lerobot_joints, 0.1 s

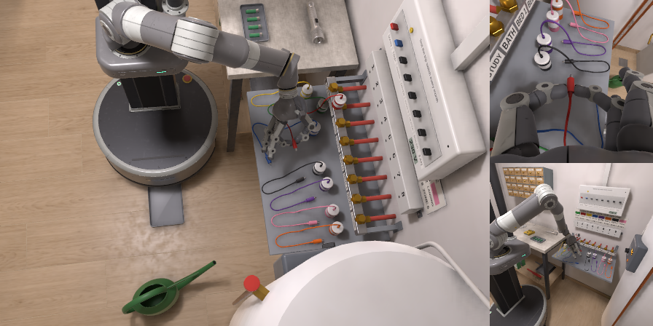R joints -36 50 44 110 101 -76 60, 422 511 100, 69 10 -71, 20 -98 5, 8, tips 0 -18 156, 30 94 176, 0 13 160, -30 94 176. Torso joints 737. Base. Camera 955 190 1597, -30 9 -95, 11 99 6
{"j1.pos": -35.9, "j2.pos": 49.5, "j3.pos": 43.5, "j4.pos": 109.9, "j5.pos": 100.6, "j6.pos": -76.0, "j7.pos": 59.9, "grip.pos": 5, "thumb_x.pos": 0.0, "thumb_y.pos": -18.2, "thumb_z.pos": 156.3, "index_x.pos": 30.3, "index_y.pos": 93.8, "index_z.pos": 176.4, "middle_x.pos": 0.0, "middle_y.pos": 12.9, "middle_z.pos": 159.9, "ring_x.pos": -30.3, "ring_y.pos": 94.1, "ring_z.pos": 176.3, "t1.pos": 736.6, "forward.pos": 0.0, "left.pos": 0.0, "turn_left.pos": 0.0}

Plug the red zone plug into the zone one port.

{"j1.pos": -33.2, "j2.pos": 45.2, "j3.pos": 48.0, "j4.pos": 113.9, "j5.pos": 99.1, "j6.pos": -74.7, "j7.pos": 49.3, "grip.pos": 0, "thumb_x.pos": 0.0, "thumb_y.pos": -7.2, "thumb_z.pos": 151.3, "index_x.pos": 30.3, "index_y.pos": 94.3, "index_z.pos": 176.2, "middle_x.pos": 0.0, "middle_y.pos": -7.6, "middle_z.pos": 146.4, "ring_x.pos": -30.3, "ring_y.pos": 94.0, "ring_z.pos": 176.4, "t1.pos": 736.3, "forward.pos": 0.0, "left.pos": 0.0, "turn_left.pos": 0.0}
